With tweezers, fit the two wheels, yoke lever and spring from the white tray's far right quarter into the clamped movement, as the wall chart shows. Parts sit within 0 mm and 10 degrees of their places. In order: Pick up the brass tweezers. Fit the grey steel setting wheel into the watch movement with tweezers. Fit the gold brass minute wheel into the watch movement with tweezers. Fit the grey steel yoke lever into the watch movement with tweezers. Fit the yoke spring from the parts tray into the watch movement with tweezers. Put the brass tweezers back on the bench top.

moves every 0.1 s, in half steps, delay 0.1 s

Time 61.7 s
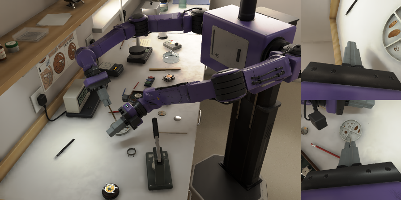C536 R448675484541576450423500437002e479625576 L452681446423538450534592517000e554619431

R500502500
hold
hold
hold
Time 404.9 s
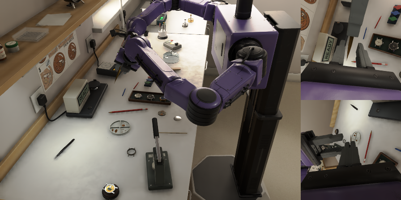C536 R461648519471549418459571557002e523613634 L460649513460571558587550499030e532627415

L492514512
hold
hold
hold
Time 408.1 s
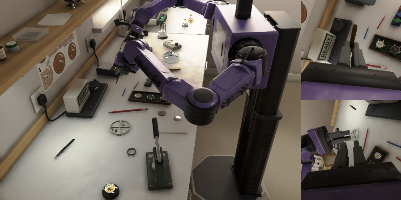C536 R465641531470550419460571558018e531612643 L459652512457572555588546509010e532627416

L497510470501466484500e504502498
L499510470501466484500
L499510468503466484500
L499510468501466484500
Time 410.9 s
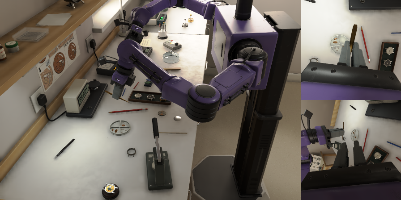C536 R465641531470550419460571558018e531612643 L458662481466594509533503594010e533623415

L500502490502490494500
L501504482502480490500
L501508474501470486500
L501508472501466486500
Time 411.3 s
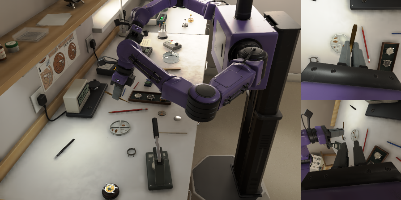C536 R465641531470550419460571558018e531612643 L458662480469595508528501596010e532623415

L503510470501466486500
L503508470503466486500
L503508470503466486500
L503508470503464486500
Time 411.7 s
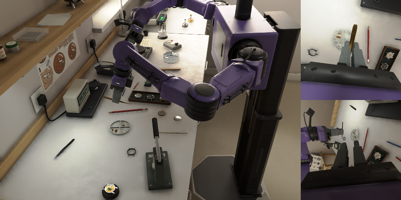C536 R465641531470550419460571558018e531613643 L459664475475597504510499599010e532622415

L503508470501464486500
L503508472502464488500
L501508472502464488500
L501508472502466488500
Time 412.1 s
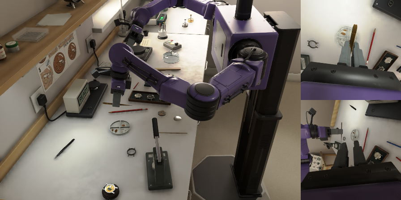C536 R465641531470550419460571558018e531613643 L459665471481598501493497600010e532622415

L501508470502464490500
L501506470504466490500
L501506470504464490500
L503506472504464490500
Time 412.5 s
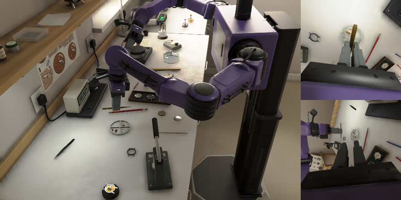C536 R465641531470550419460571558018e531613643 L459666467486599499475497597010e532622415

L501506472502464492500
L503508472502464492500
L501508472502464492500
L501508470502464494500
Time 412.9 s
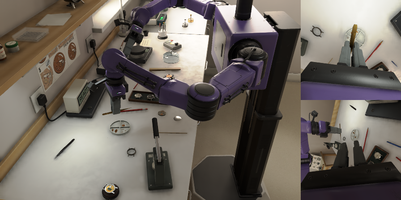C536 R465641531470550419460571558018e531613643 L459667462491600499457497590010e532622415

L501506472502464494500
L501506470502464494500
L501506472502464494500
L501506472502464496500e504510498
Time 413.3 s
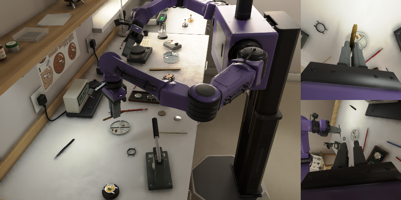C536 R465641531470550419460571558018e531613643 L459668457496600499438498579010e533623414

L501506472502464496500e506514496
L499506472502462496500e506514496
L499506472502462496500e506510496
L499506472502462498500e504506496
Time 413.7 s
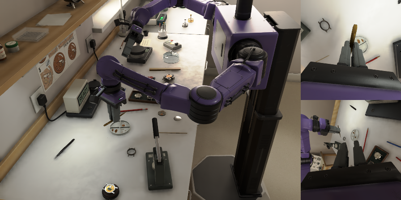C536 R465641531470550419460571558018e531612643 L459669454498600499426499567010e534624414

L499504472502464498500
L501504472500464498500
L501504470500464498500
L499506470500462498500
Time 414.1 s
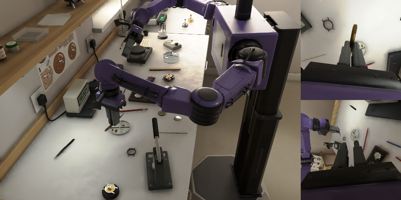C536 R465641531470550419460571558018e531613643 L459670449500600500413500549010e535625413

L499506470500462500500
L499506472500462500500
L499504472500462500500
L499504472500462500500
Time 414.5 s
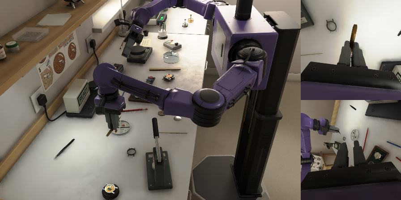C536 R465641531470550419460571558018e531613643 L459671444500600500405500531010e536626412

L499504470500462500500
L499506472500464500500
L499504478500474500500
hold
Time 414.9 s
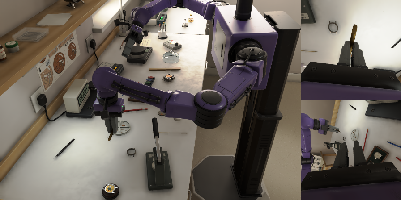C536 R465641531470550419460571558018e531613643 L459672440500600500401500511010e537627411

hold
hold
hold
L500502492500488500500
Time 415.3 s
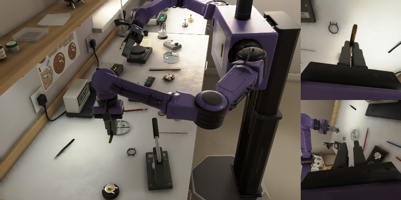C536 R465641531470550419460571558018e531613643 L459672439500600500400500507010e537627411

L499504484500478500500
L499504476500468500500
L499504472500464500500
L499504470500462500500
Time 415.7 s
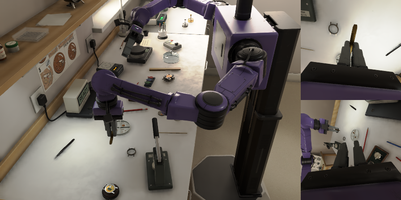C536 R465641531470550419460571558018e531613643 L459673437500600500400500496010e538627410

L499506470500460500500
L499506468500456500500
L499508464500452500500
L498508460500448500500
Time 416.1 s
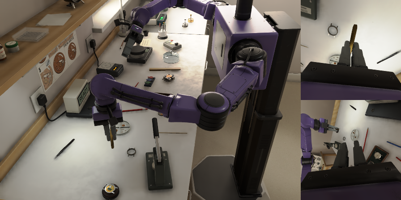C536 R465641531470550419460571558018e531613643 L458673432500600500403500475010e539628410

L498510458500448500500
L498510460500448500500
L498510462500450500500
L501512464500452500500
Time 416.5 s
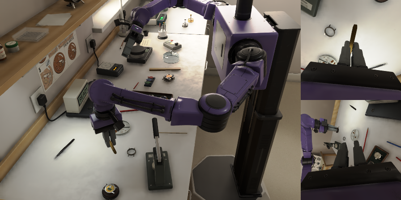C536 R465641531470550419460571558018e531613643 L458675426500600500414500449010e540628409

L501512466500456500500
L499512468498460500500
L499512472498462500500
L499514474498466500500e504512500
